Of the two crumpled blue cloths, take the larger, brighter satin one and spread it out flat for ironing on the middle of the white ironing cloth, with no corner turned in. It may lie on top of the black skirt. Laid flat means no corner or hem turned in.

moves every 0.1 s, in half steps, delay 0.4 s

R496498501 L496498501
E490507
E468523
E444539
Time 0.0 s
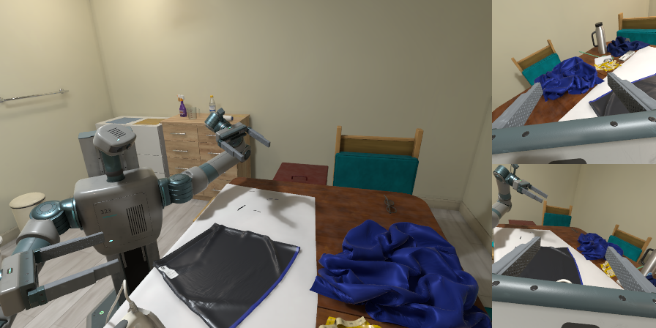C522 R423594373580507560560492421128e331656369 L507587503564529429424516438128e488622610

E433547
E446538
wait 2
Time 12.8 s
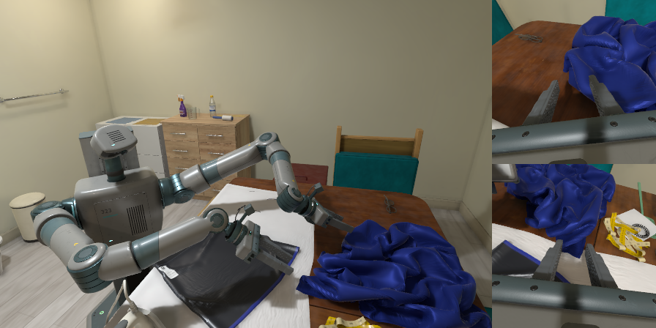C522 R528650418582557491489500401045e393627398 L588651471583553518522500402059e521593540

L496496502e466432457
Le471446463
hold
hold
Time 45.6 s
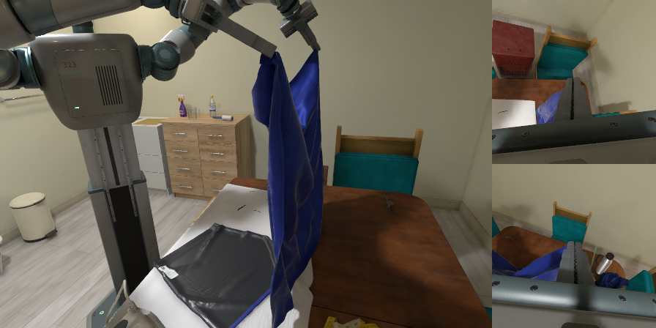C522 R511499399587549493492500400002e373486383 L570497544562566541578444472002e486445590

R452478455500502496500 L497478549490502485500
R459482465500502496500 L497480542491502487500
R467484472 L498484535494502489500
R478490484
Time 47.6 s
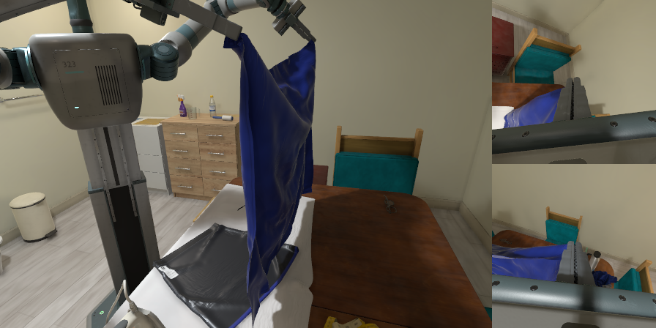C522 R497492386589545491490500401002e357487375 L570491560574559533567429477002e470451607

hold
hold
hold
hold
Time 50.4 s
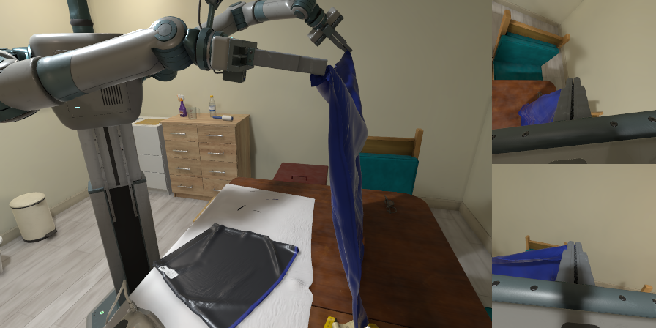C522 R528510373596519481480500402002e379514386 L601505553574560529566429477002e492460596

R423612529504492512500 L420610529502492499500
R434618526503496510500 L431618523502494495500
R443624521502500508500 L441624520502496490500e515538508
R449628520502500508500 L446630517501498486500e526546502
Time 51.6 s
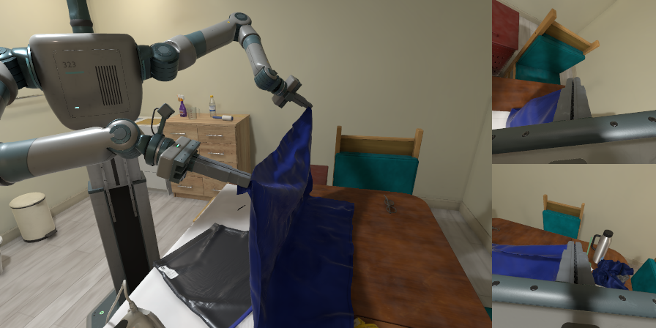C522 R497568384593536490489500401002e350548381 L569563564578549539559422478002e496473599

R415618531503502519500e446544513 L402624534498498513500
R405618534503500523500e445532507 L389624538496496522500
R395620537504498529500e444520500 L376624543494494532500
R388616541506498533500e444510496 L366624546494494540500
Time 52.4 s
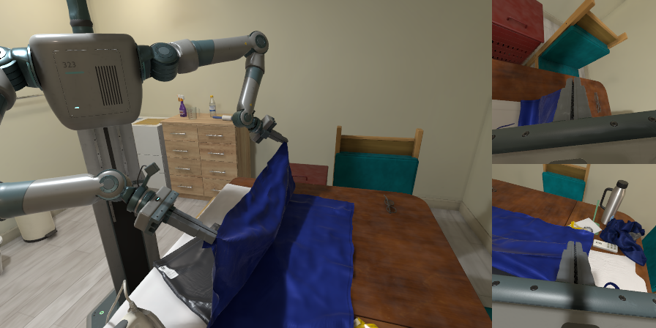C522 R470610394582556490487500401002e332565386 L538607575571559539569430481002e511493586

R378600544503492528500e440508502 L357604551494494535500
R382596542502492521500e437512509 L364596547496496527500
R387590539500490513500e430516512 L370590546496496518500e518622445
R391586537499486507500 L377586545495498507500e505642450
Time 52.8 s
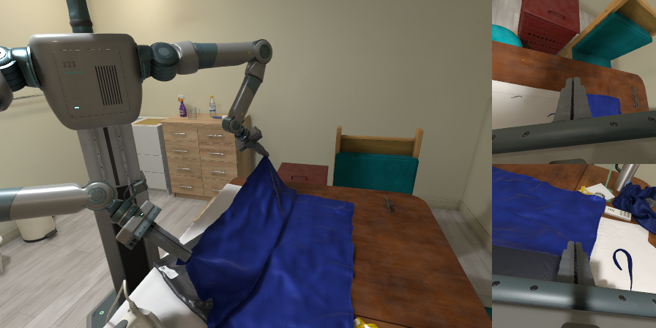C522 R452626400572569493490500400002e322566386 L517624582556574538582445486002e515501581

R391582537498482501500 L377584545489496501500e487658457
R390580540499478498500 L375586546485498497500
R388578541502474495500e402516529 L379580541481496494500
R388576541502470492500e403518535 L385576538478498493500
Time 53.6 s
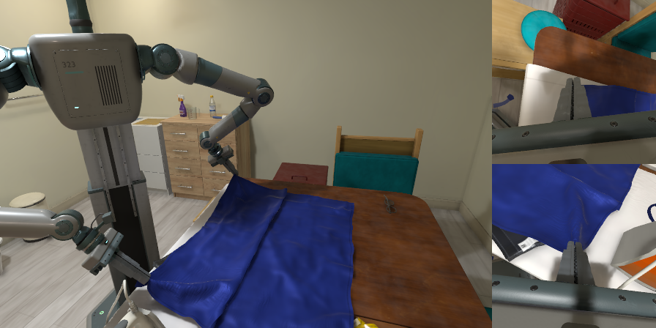C522 R417654412566575506509500400002e295571392 L478653596549582529587451494002e512546567

R451530515e493476483 L450530517486498496500
R471518509501492497500e500484487 L472516510
L488506504
hold
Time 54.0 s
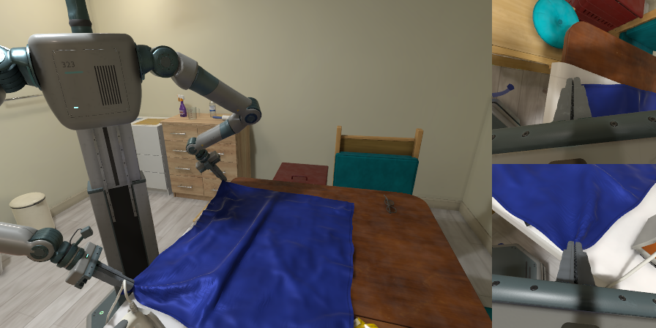C522 R403664417568571517524500403002e287570393 L464662600553583520584446501002e499564571

hold
hold
hold
hold
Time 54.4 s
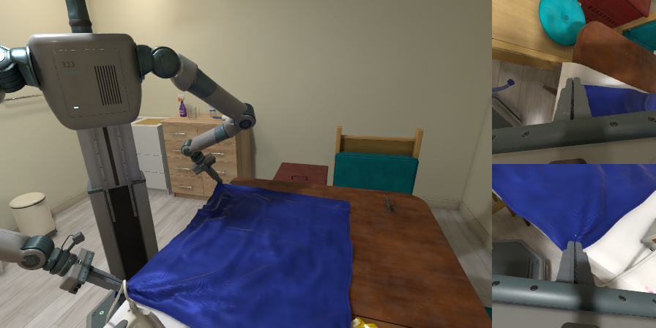C522 R399666418569570519527500404002e286568392 L461664601553583517584446503002e496567572

R502498499 L500500500
R504500500 L503502501
hold
hold
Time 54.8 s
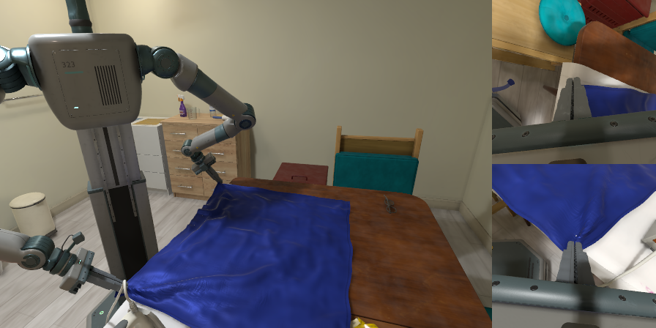C522 R399666418569570520527500404002e287568392 L461664601553583517584446503002e496567572

L500500500
hold
hold
hold
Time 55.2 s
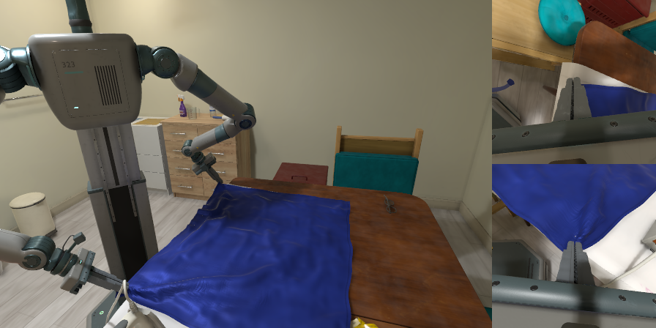C522 R400666418569570520527500404002e287568392 L461665601553583517584446503002e496567572

hold
E504513
E513536
E521558
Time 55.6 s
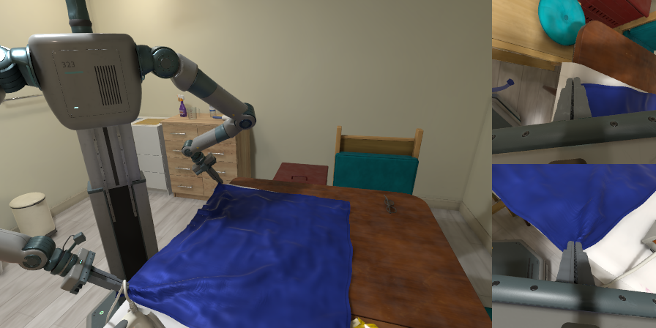C522 R400666418569570520527500404002e287568392 L461665601553583517584446503002e496567572

E523564
E517549
hold
hold
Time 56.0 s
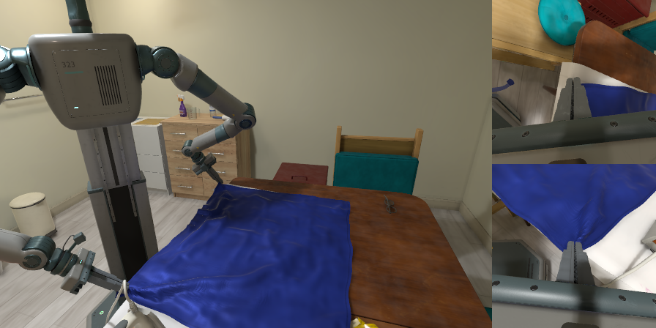C522 R400666418569570520527500404002e287568392 L461665601553583517584446503002e496567572

hold
hold
hold
hold
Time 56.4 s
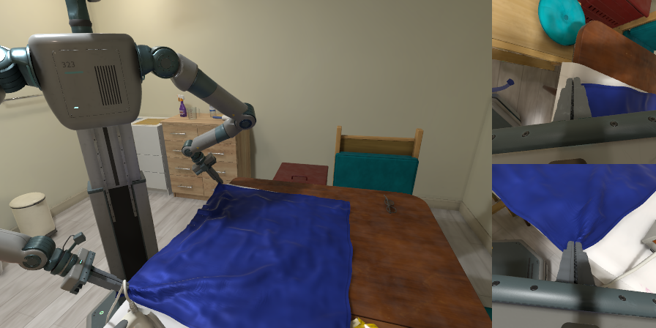C522 R400666418569570520527500404002e287568392 L461665601553583517584446503002e496567572

R497500497 L493500505
R493500494 L489502511
R493500492 L485506515500498500500
R493502492498500501523 L483508518500498500512
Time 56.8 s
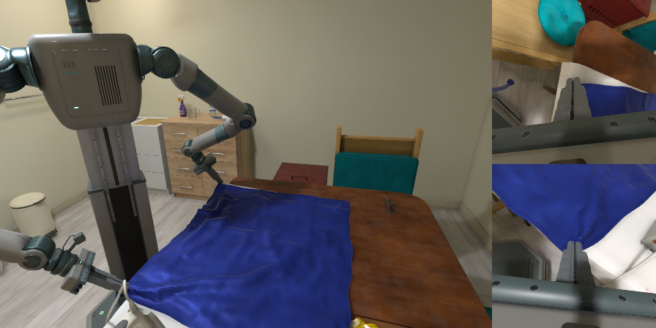C522 R400666418569570520527500404002e287568392 L461665601553583517584446503002e496567572

R496502495499500503500 L485510515501498497500
R497502497498500505539 L486510514500500496518
R499500498498500505500 L486510512502500495500
R498500501498500505500 L486508514502500495500
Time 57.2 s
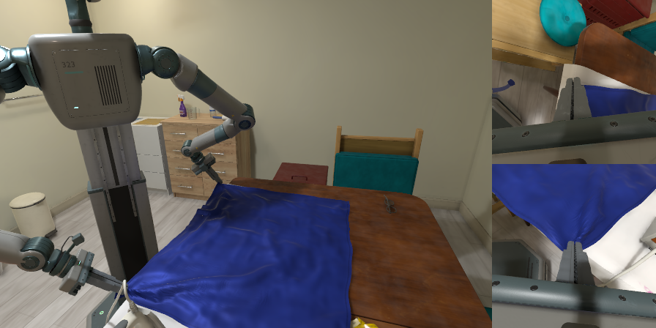C522 R399667417569570519527500404016e287567391 L460666603553583518584446504009e495568573

R496496502499500503500 L485506517502500495500
R496488502502500499500 L481506523501500493500
R493476503502498495500 L473502530502500495500
R490464506501496493500 L467500535503502497503
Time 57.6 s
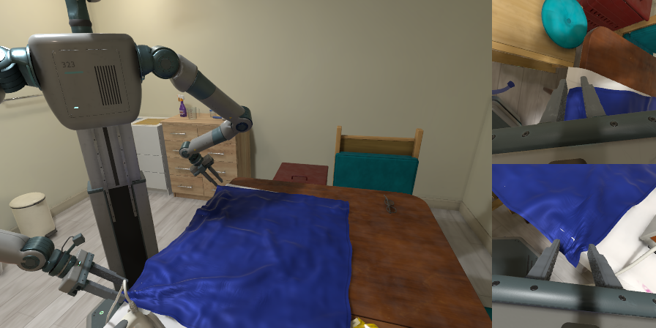C522 R399667416566572518527500404055e288567391 L457668605555581518582443503027e491571574

R485452511501492493500 L460498540504504498500
R481442512501490493500 L459496543504506498504e462510533
R479436513503488492500 L465494531e470504532
R478436515503488492500 L475488519500502500503e484496524
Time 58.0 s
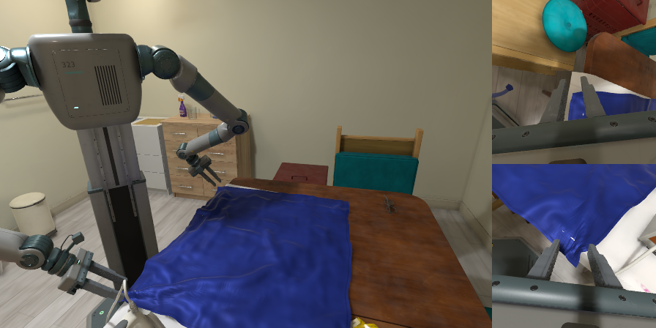C522 R398663417568571520528500404055e286566390 L453668610557580519581441502030e487574576

R477434518503490492500 L487474501494500502500
R476432521503490492500 L494458490491498506504
R474428521503490492500 L499438481486496508500e535450522
R474426521503490492500 L501424476482494509504e542436528
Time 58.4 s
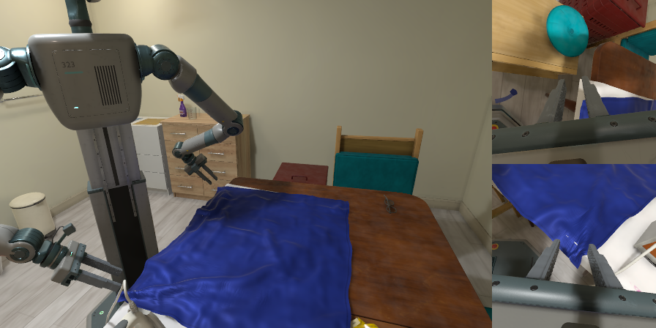C522 R395655419569568524533500406055e283558386 L449667614558579519581441500035e481576580

R475428523503490492500 L503412471478494509500
R474430526503490492500 L504408468476494510503
R473436524504492494500 L506408467476494510500e545420527
R476440521504492494500 L507412469478494509504e539414532
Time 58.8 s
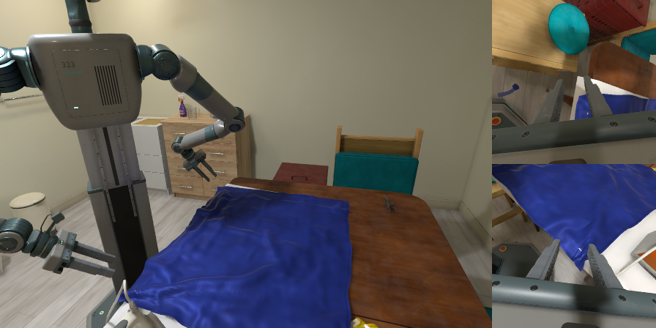C522 R392644421570565529538500408055e279549383 L448659612555582515583444505043e486569583

R482448518 L505424474481496508500e533424528
R485458515502494495500 L504440479483496507500
R489474511 L502462488
hold
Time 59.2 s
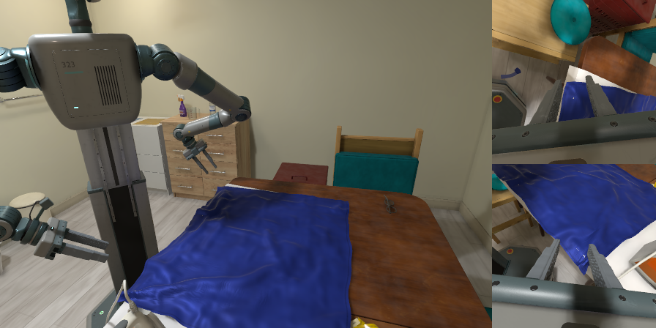C522 R387632425571561534543500410055e276541380 L449643606549587506586451516050e493557588

L499492498
hold
hold
hold
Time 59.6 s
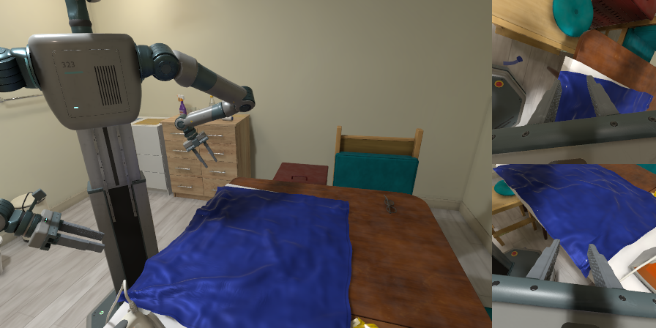C522 R386628427572560535545500410055e275536379 L449637604547588502587454520050e496549590

R509512496501506502495
R520528490499512503490
R530544483499520503500e480584545
R538554476499524503496e479602558
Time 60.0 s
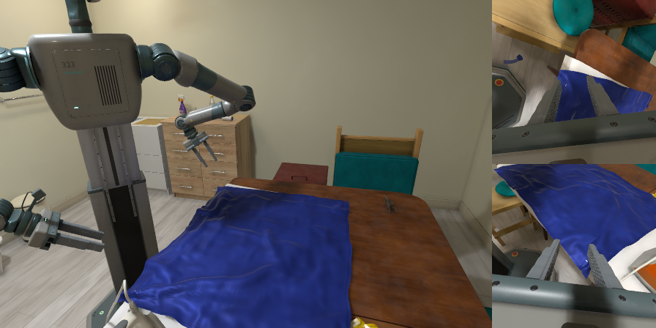C522 R386628427572560536545500411055e275536379 L450637604547588501587454520050e496549590

R543562472499530503500e483614570
R547570468498532505495e487622579
R548574465498534505500e492628592
R547576466498534505495e496628601
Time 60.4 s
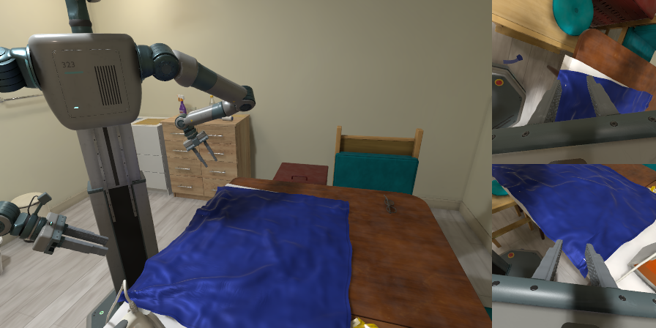C522 R390634425573561530537500407041e273546384 L450637604547588501587454520050e496549590

R543574467497534503500e504622604
R538572472499532503495e509614607
R533566476498528501500e513598601
R527560482498522501500e514584593
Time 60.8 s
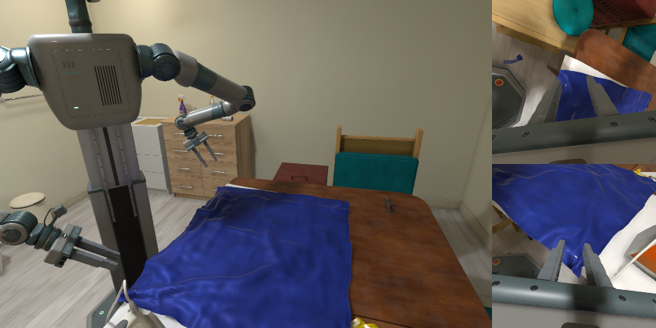C522 R399645419576563517521501402031e272565396 L450637604547588501587454520050e496549590

R519554488497516499500e514568581
R514548492499512498500e512556571 L498500501
R509544494499510498500e510542556
R507538497498510496500e511532543
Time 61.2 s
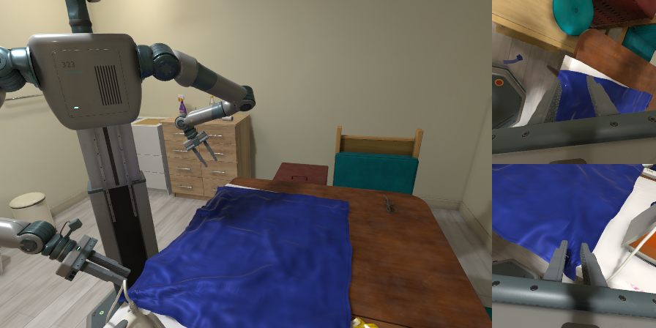C522 R405657415577564505506501400026e274581411 L450637604547588501587454520050e496549590

R506532498e509526533
R504528498499506498500e509522529
R501522497500504500500e508518525
R502516499502502504509e508514520
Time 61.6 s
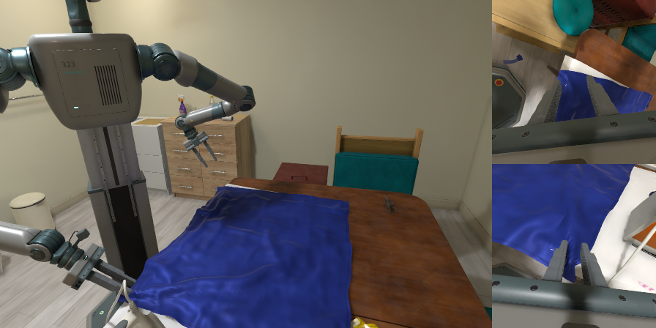C522 R407664414577563500500500400026e277589420 L450637604547588501587454520050e496549590

R498508496500500506500e506508510
R497504493499500509509e505504502
R494504490499500509500
R493504488499500509509
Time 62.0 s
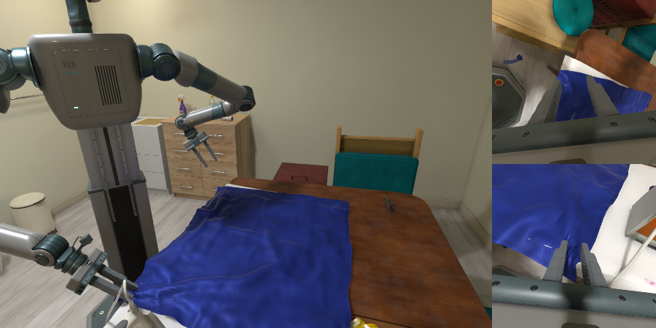C522 R408668414578563498498500400035e278592424 L450637604547588501587454520050e496549590

R492502486501500508500
R492502486501500508500
R492502486499500509500
R493498488499500509500
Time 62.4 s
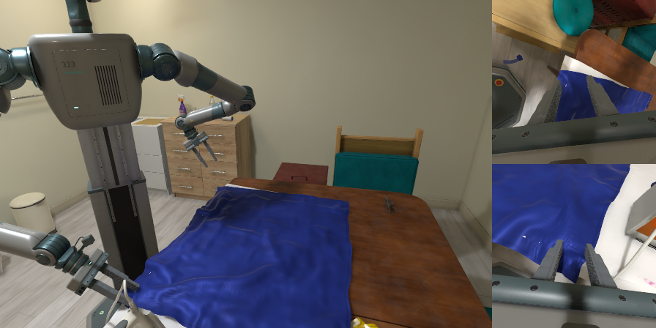C522 R407668413575566498498500400053e279592424 L450637604547588501587454520050e496549590

R493484492500498504500
R490468496500494500500
R487450499500490496500
R482438503500486494500
